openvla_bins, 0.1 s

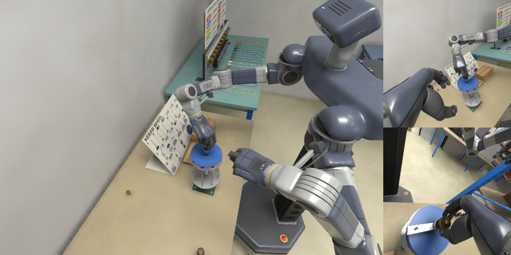R 65 66 897, 4 70 71, 59 56 -58, 23, tips 15 28 124, 23 66 125, 5 66 125, -10 40 61, -21 39 55. L 165 115 607, 6 35 94, 77 58 -26, 50, tips 14 -14 124, 24 -79 126, 6 -80 125, -10 -40 66, -21 -39 60. Base. Camera 1753, -4 -71 -71

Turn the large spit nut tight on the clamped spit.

128 128 128 128 157 155 22 128 128 128 128 128 128 128 128 128 128 128 128 128 128 128 128 128 128 128 128 128 133 128 128 128 128 128 128 128 128 128 128 128 128 128 128 128 128 128 128
